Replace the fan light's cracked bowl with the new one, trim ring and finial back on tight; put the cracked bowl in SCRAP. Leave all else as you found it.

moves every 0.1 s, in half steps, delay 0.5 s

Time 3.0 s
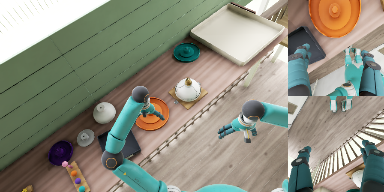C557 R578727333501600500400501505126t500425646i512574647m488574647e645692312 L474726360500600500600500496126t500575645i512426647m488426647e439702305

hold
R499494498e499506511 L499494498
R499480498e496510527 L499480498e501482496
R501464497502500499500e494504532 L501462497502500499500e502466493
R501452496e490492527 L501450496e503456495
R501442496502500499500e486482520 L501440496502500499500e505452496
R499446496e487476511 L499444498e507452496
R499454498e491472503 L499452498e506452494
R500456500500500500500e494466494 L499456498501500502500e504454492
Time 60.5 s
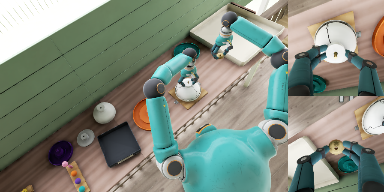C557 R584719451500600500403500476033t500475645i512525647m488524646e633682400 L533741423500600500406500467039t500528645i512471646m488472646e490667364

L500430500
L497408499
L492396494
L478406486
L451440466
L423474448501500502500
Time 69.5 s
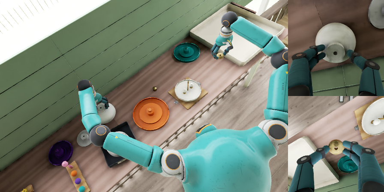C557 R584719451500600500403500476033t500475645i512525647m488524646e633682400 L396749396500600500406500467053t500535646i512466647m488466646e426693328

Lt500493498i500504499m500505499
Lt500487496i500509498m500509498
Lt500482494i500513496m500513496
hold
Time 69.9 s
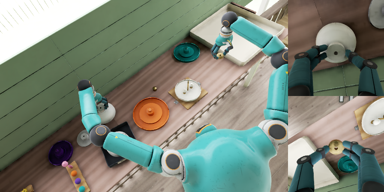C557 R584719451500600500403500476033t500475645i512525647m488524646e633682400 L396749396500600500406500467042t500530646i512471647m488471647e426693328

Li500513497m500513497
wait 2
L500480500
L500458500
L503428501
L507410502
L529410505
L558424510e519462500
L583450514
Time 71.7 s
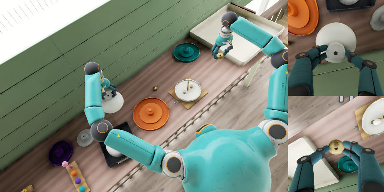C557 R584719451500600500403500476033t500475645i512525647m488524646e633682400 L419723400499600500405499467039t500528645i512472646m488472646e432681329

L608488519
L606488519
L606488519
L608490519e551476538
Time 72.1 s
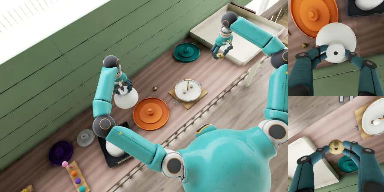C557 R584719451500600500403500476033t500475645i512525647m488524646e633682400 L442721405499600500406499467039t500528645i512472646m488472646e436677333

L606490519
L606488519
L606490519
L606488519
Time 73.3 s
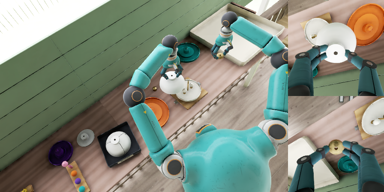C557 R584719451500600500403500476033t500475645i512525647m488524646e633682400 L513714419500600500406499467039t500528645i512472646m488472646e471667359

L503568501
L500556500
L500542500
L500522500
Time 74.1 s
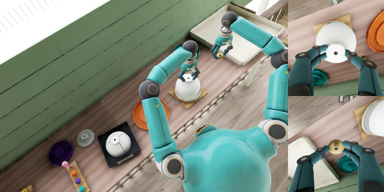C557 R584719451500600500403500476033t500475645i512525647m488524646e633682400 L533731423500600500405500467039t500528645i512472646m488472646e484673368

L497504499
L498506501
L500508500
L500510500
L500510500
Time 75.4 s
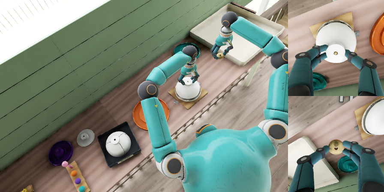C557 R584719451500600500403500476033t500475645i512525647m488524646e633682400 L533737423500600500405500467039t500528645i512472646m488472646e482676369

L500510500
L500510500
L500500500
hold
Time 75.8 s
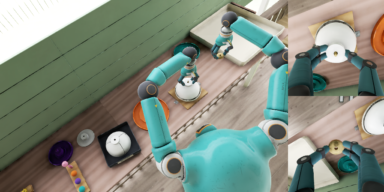C557 R584719451500600500403500476033t500475645i512525647m488524646e633682400 L533739423500600500405500467039t500528645i512472646m488472646e482676369

L500500500
hold
hold
hold
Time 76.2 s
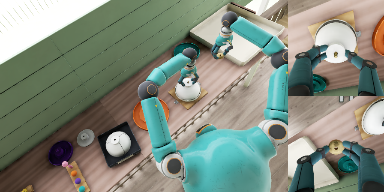C557 R584719451500600500403500476033t500475645i512525647m488524646e633682400 L533741423500600500405500467039t500528645i512472646m488472646e482676369

L500498500t500487497i500511497m500511497
Lt500495499i500504499m500504499
Lt500501500i500499500m500499500
L500494500t500502500i500498500m500498500
L500480500t500503500i500497500m500497500
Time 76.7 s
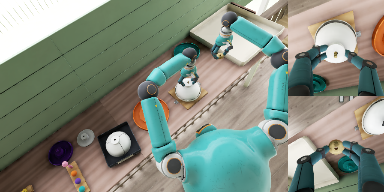C557 R584719451500600500403500476033t500475645i512525647m488524646e633682400 L533741423500600500405500467039t500528645i512472646m488472646e482676369

R497500499 L498460501t500503500i500496500m500496500
R486500490 L486440503t500504500i500496500m500496500
R468502481 L469432508
R445504470 L438462517
R428504461 L412502521
R417506454 L399524526
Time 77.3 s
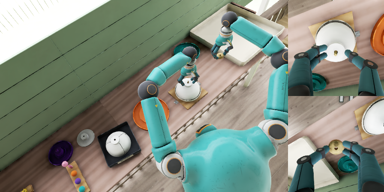C557 R584719451500600500403500476033t500475645i512525647m488524646e633682400 L533738423500600500405500467045t500532645i512469646m488469646e482675369

R414504451e455488505 L399526526
R413504449e452486501 L401528525
R413504449e448488501 L403528524
R413508449e444492502 L401530525
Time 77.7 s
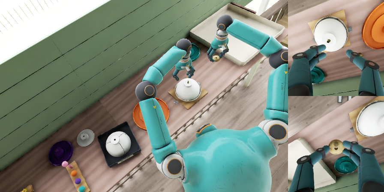C557 R577720447500600500403500476033t500475645i512525647m488524646e631682400 L526727425500600500405500467051t500535645i512466646m488466646e480672366

R414506451e441492499 L405530524
R424510456 L422542520
R437512464 L446550516
R461532477 L473564507500500500500
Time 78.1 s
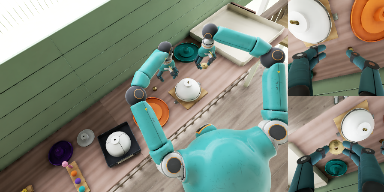C557 R557721435500600500403500476033t500475645i512525647m488524646e622680401 L501733430500600500405500467052t500535645i512466646m488466646e468677365

R480542490 L489564504
R492540496 L498554501
R499532498 L502540499
R502516499 L502520499
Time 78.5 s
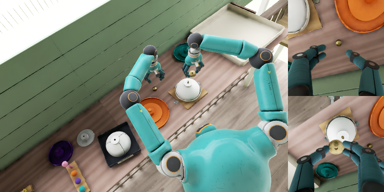C557 R539723425500600500403501476033t500475645i512525647m488524646e609678401 L482741435500600500405500467052t500535645i512466646m488466646e461683364

R501506502
hold
R500500500
L500502500
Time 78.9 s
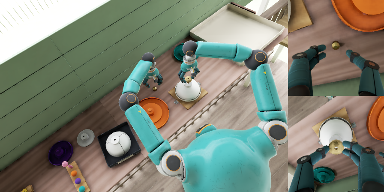C557 R535731422500600500403500476033t500475645i512525647m488524646e606682402 L480754435500600500405500467052t500535645i512466646m488466646e457689365

R502500499 L500506500
R500502500 L500508500
L499510498
R500504500 L499512498
R500506500 L499512498
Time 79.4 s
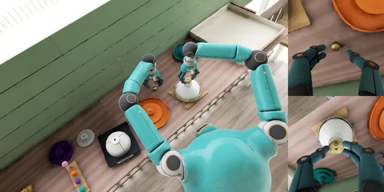C557 R535732422500600500403500476033t500475645i512525647m488524646e606683403 L480756435500600500405500467052t500535645i512466646m488466646e457690365

R500506500 L499512498
R500506500 L500510500
R500506500 L500510500
R500506500e501496497 L500512500
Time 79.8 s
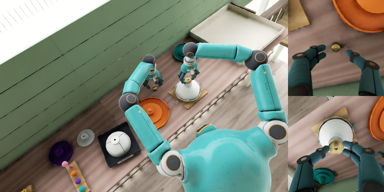C557 R535733422500600500403500476033t500475645i512525647m488524646e606683403 L480758435500600500405500467052t500535645i512466646m488466646e457690365

R500506500 L500512500
R500506500 L500512500
R500508500 L500512500
R500506500 L500510500
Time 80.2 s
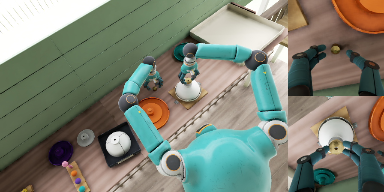C557 R535734422500600500403500476033t500475645i512525647m488524646e606683403 L480760435500600500405500467052t500535645i512466646m488466646e456691365

R500508500 L500508500
R500510500
R500510500
R500510500 L500500500
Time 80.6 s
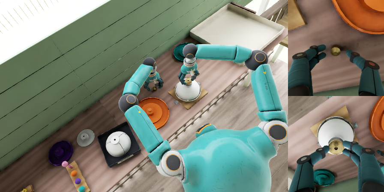C557 R535735422500600500403500476033t500475645i512525647m488524646e607683403 L480763435500600500405500467052t500535645i512466646m488466646e456693365

R500512500
R500512500
R500500500
hold
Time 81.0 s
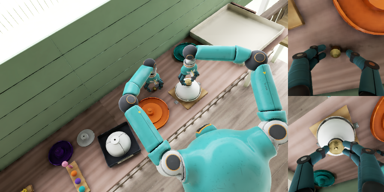C557 R535737422500600500403500476033t500475645i512525647m488524646e607684403 L480764435500600500405500467052t500535645i512466646m488466646e456693366

R500500500
hold
hold
hold
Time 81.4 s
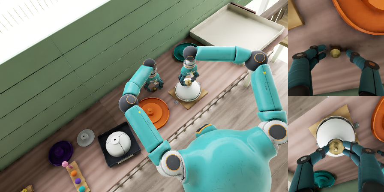C557 R535738422500600500403500476032t500475645i512524646m488524646e607685404 L480764435500600500405500467052t500535645i512466646m488466646e456693366

Rt500506499i500495499m500496500 Lt500495500i500505500m500505500
R500498500t500501500i500499500m500499500
Rt500499500i500501500m500501500 L499500498t500495500i500505500
R500496500t500497500i500503500m500503500 Lt500495500i500505500m500505500
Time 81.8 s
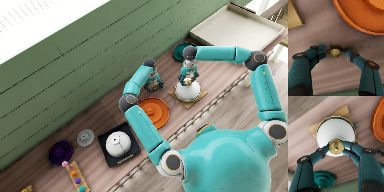C557 R535738422500600500403500476033t500475645i512524646m488524646e607685404 L480765435500600500405500467052t500535645i512466646m488466646e456693366

R500482500t500496500i500504500m500504500 Lt500495500i500505500m500505500
R503466501t500492500i500508500m500509500 Lt500495500i500505500m500505500
R514448504t500490500i500510500m500511500 Lt500495500i500505500m500505500
R532438508 Lt500495500i500505500m500505500
R560448516i500505500 Lt500495500i500505500m500505500
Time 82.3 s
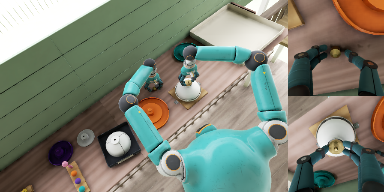C557 R535738422500600500403500476035t500473646i512525647m488525647e607685404 L480764435500600500405500467043t500531645i512470646m488470646e456693366

R583468521e567486492 Lt500495500i500505500m500505500
R592480524e575490490 Lt500495500i500505500m500505500
R593482526i500501500 Lt500495500i500505500m500505500
R592482524 Lt500501500i500505500m500499500
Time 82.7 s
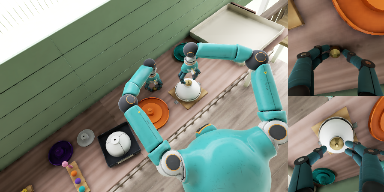C557 R536731423500600500403500476050t500466646i512533647m488533647e607682403 L480764435500600500405500467032t500525645i512476646m488475646e456693365

R592486524 Lt500495498i500503499m500503499
R593484526 Lt500490496i500506497m500507497
R592484524e559502480 Lm500507498
R585484522e552498478
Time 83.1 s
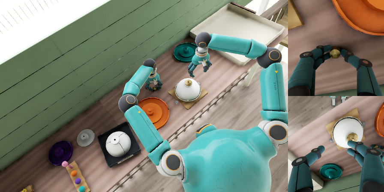C557 R552723427500600500403500476059t500461646i512537647m488537647e620679401 L480765435500600500405500467021t500519646i512482647m488481647e456693365

R577486521e540500482 Lt500491497i500506498m500507498
R558490514
R537492509
R518498504
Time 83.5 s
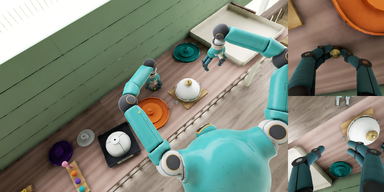C557 R572719432500600500403500476059t500461646i512538647m488537647e636680398 L480764435500600500405500467019t500518645i512483647m488482646e456693365

R505500503
hold
hold
L500480500
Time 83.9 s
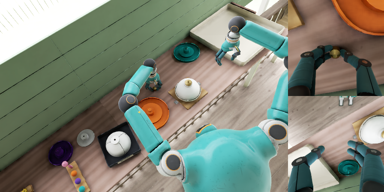C557 R589716437500600500403500476059t500461646i512538647m488537647e645681394 L480764435500600500405500467018t500518645i512483646m488482646e456693365

L500458500
L500432500
L499414498t500491497i500507498
L500400500t500489496m500508497
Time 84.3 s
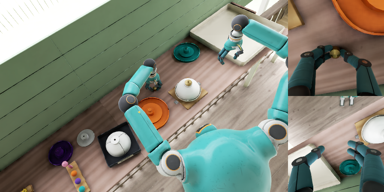C557 R591715437500600500403500476059t500461646i512538647m488537647e646681393 L480765435500600500405500467018t500517645i512483646m488482646e456693365

L504396501t500488495i500509497m500510497
L527406493
L552420486t500488495
L576448481
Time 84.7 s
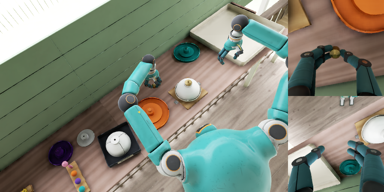C557 R591715437500600500403500476059t500461646i512538647m488537647e646681393 L480754435500600500405500467018t500517645i512483646m488482646e456690364

R500500500 L594472477
L601484474
L603484474
L601486474
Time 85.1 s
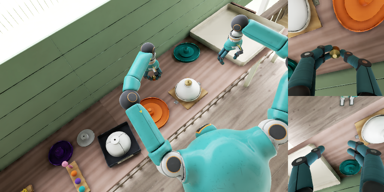C557 R591716437500600500403500476059t500461646i512538647m488537647e646681393 L484732434500600500405500467017t500517645i512483646m488482646e460681363

L601486474
L597488476
L588494479
L564512485e537492504
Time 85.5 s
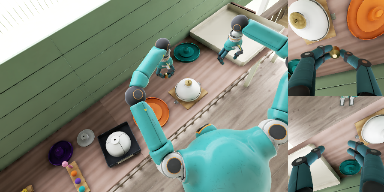C557 R591716437500600500403500476059t500461646i512538647m488537647e646681394 L504726429500600500405500467017t500517645i512483646m488482646e468676363

L539530489
L516536497
L502536499
L498520501
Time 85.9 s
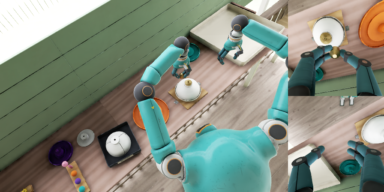C557 R591716437500600500403500476059t500461646i512538647m488537647e646681394 L526723424500600500405500467017t500517645i512483646m488482646e479672365

hold
hold
hold
hold
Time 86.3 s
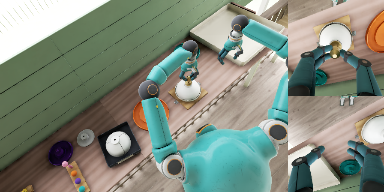C557 R591716437500600500403500476059t500461646i512538647m488537647e646681393 L533729422500600500405500467017t500517645i512483646m488482646e484672367

L498502501
L498504501
L500506500
L500506500
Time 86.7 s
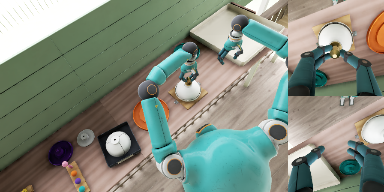C557 R591715437500600500403500476059t500461646i512538647m488537647e646681393 L533731422500600500405500467017t500517645i512483646m488482646e483673367

L500508500
L500508500
L500508500
L502506499
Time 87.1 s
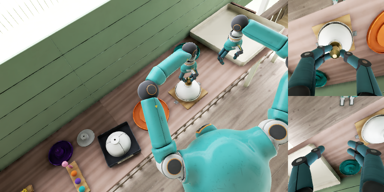C557 R591716437500600500403500476059t500461646i512538647m488537647e646681393 L533731422500600500405500467017t500517645i512483646m488482646e483673367

L500500500
hold
hold
hold
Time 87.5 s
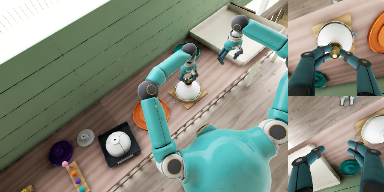C557 R591716437500600500403500476059t500461646i512538647m488537647e646681393 L533733422500600500405500467017t500517645i512483646m488482646e482674367

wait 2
L500500500500522500500
L500500500500548500500t500487495i500511496m500511496
L500500500500576500500
L500500500500598500500m500512496
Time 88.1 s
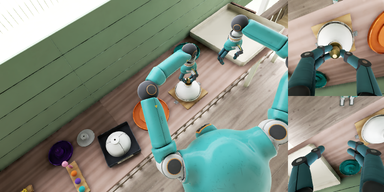C557 R591716437500600500403500476059t500461646i512538647m488537647e646681393 L533733422500600500405500467017t500517645i512483646m488482646e482674367

L500500500500608500500
L500500500500610500500
L500500500500610500500
L500500500500610500500
